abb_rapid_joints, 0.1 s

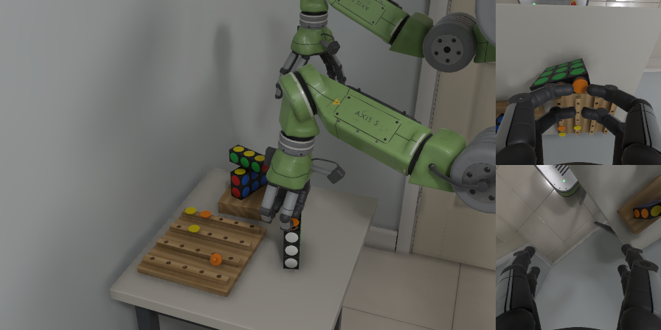R joints 9 -26 86 54 116 153 57, 461 -260 966, 0 0 -100, 65 76 0, 126, tips 18 -74 147, 18 74 147, -18 74 147, -18 -74 147. L joints -17 -46 81 68 36 -119 -36, 410 120 877, 13 5 -99, 4 100 6, 17, tips 19 18 131, 18 -14 131, -18 -10 130, -18 12 129. Torso joints 740. Base. Camera 156 949 1518, 31 -80 -52, -94 -35 -2
T_ROB_R: MoveAbsJ [9.3,-25.7,86.4,54.1,115.9,152.7,57.4], vmax, fine, tool0;
T_ROB_R: g_MoveTo 126.1;
T_ROB_R: Set_thumb [18.4,-73.8,146.7];
T_ROB_R: Set_index [18.4,73.7,146.7];
T_ROB_R: Set_middle [-18.4,73.7,146.7];
T_ROB_R: Set_ring [-18.4,-73.7,146.7];
T_ROB_L: MoveAbsJ [-17.0,-46.5,81.2,68.3,35.5,-119.4,-35.9], vmax, fine, tool0;
T_ROB_L: g_MoveTo 16.6;
T_ROB_L: Set_thumb [18.8,18.4,131.0];
T_ROB_L: Set_index [18.4,-14.2,131.4];
T_ROB_L: Set_middle [-18.4,-10.3,129.6];
T_ROB_L: Set_ring [-18.4,12.2,129.1];
Set_torso [739.5];
Set_base [0.0,0.0,0.0];

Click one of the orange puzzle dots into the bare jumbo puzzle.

T_ROB_R: Set_middle [-18.4,73.6,146.7];
T_ROB_L: MoveAbsJ [-17.4,-46.0,80.4,68.0,34.7,-118.6,-36.1], vmax, fine, tool0;
T_ROB_L: g_MoveTo 1.7;
T_ROB_L: Set_thumb [18.8,16.4,130.0];
T_ROB_L: Set_index [18.4,-10.2,129.7];
T_ROB_L: Set_middle [-18.4,-10.6,129.7];
T_ROB_L: Set_ring [-18.4,12.4,129.1];
